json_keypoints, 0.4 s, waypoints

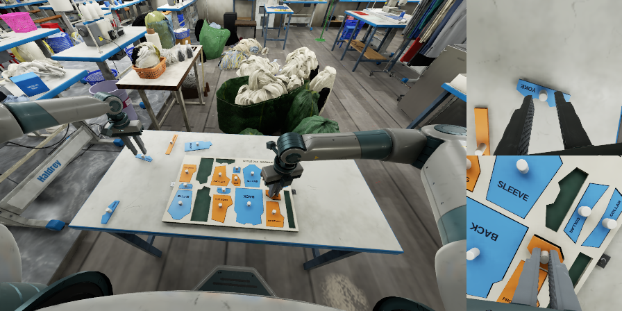R 458 -134 39, 0 0 -100, 32 -95 0, 12. L 629 490 49, 0 0 -100, -18 98 0, 32. Base. Head 4 49. Camera 134 7 625, 66 4 -75, 7 -100 0
{"right": {"points": [457.5, -133.8, 158.6, 452.6, -118.4, 38.6, 463.0, -149.1, 38.6]}, "left": {"points": [628.7, 490.4, 169.4, 624.6, 515.3, 49.2, 634.0, 464.6, 49.5]}, "base": [0.0, 0.0, 0.000], "head": [0.067, 0.850]}

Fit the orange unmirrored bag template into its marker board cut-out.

{"right": {"points": [457.5, -136.2, 158.0, 454.6, -126.3, 38.0, 461.2, -145.6, 38.0]}, "left": {"points": [628.9, 488.2, 169.8, 624.8, 513.1, 49.7, 634.2, 462.4, 49.9]}, "base": [0.1, -0.1, 0.000], "head": [0.065, 0.850]}
